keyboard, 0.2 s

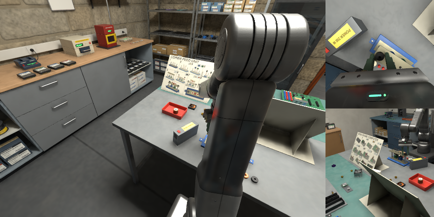R 251 517 504, 0 100 0, 99 0 13, 31. Base. Camera 625, 0 61 80, 100 0 0

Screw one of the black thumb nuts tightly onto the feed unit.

> w1 q16
